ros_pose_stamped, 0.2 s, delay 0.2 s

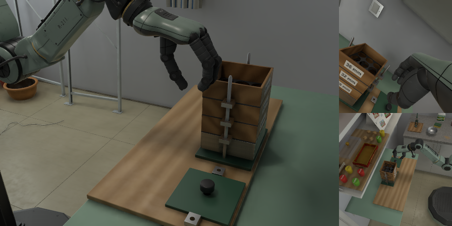R 697 -55 227, 28 -3 -96, 95 -10 28, 35, tips 19 29 148, 27 83 150, 5 83 149, -16 84 145. Camera 834 -695 505, -25 84 -48, 96 28 -1
pose: {position: {x: 0.6969, y: -0.0548, z: 0.2266}, orientation: {x: 0.735, y: 0.663, z: 0.094, w: 0.106}}
gripper: {position: 0.0346}
thumb: {thumb_x: 0.0190, thumb_y: 0.0294, thumb_z: 0.1482}
index: {index_x: 0.0270, index_y: 0.0831, index_z: 0.1498}
middle: {middle_x: 0.0048, middle_y: 0.0831, middle_z: 0.1494}
ring: {ring_x: -0.0161, ring_y: 0.0839, ring_z: 0.1452}

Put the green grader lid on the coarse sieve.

pose: {position: {x: 0.7245, y: -0.1153, z: 0.1524}, orientation: {x: 0.766, y: 0.633, z: 0.069, w: 0.085}}
gripper: {position: 0.0414}
thumb: {thumb_x: 0.0194, thumb_y: 0.0265, thumb_z: 0.1482}
index: {index_x: 0.0270, index_y: 0.0865, index_z: 0.1498}
middle: {middle_x: 0.0048, middle_y: 0.0862, middle_z: 0.1494}
ring: {ring_x: -0.0161, ring_y: 0.0871, ring_z: 0.1452}
